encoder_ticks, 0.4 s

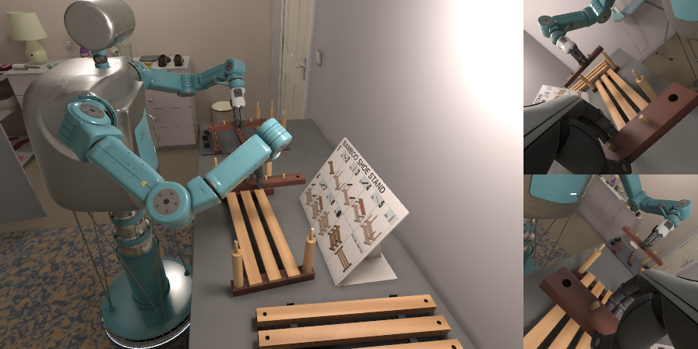R joints 60 42 -35 88 95 -99 -59, 480 -236 248, 0 0 -100, -10 99 0, 32, tips 15 23 124, 21 70 125, 4 70 125. L joints 59 46 -39 101 93 -87 -40, 462 195 249, 0 0 -100, -11 99 0, 32, tips 15 -22 124, 21 -69 125, 5 -70 125. Torso joints 335. Base. Camera 375 -977 767, 13 82 -55, 99 -16 0
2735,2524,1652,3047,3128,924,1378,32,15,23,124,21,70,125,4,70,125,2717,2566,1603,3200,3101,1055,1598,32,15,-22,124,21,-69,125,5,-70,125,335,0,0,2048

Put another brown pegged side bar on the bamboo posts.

2736,2523,1651,3050,3127,924,1381,17,16,39,120,21,58,122,4,65,123,2716,2568,1604,3201,3102,1056,1597,17,17,-39,120,21,-56,122,4,-65,123,335,-2,-96,2044
